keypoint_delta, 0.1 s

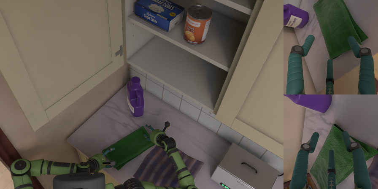R 75 1451 860, -43 58 70, 89 41 21, 55. L -142 1424 684, 50 59 63, 51 39 -76, 77. Camera 1534, 2 79 62, 100 -2 0

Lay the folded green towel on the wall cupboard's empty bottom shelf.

R500500500 L455491527526494440571486474
